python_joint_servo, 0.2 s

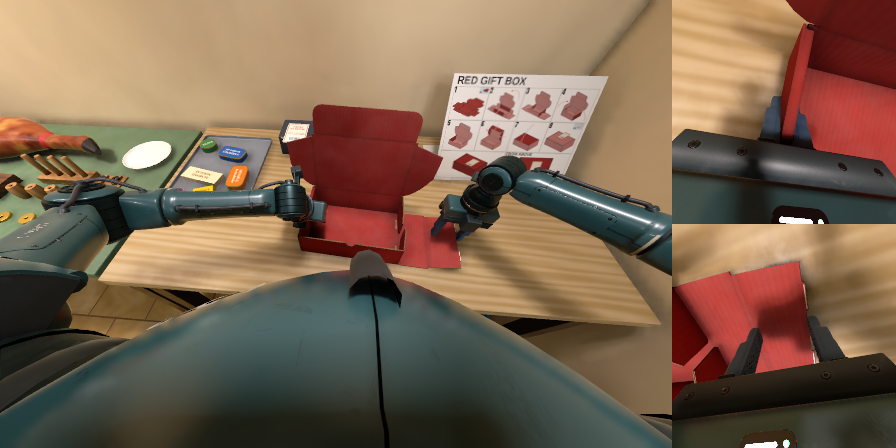R joints 61 51 -78 96 74 -77 46, 460 -246 32, 1 9 -100, -4 -100 -9, 57. L joints 59 39 -88 109 30 -72 77, 483 128 25, 52 -1 -85, -3 -100 0, 9. Torso joints 395. Base. Head 7 55. Camera 101 8 532, 58 7 -81, 12 -99 0
right.servo_j([1.066, 0.892, -1.364, 1.681, 1.294, -1.348, 0.808])
right.gripper.move(0.057)
left.servo_j([1.022, 0.674, -1.538, 1.899, 0.524, -1.265, 1.347])
left.gripper.move(0.009)
torso.move(0.395)
base.move(0.000, 0.000, 0.000)
head.move(0.122, 0.952)

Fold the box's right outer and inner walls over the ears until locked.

right.servo_j([1.067, 0.889, -1.358, 1.686, 1.307, -1.345, 0.808])
left.servo_j([1.014, 0.668, -1.542, 1.898, 0.497, -1.258, 1.362])
left.gripper.move(0.008)
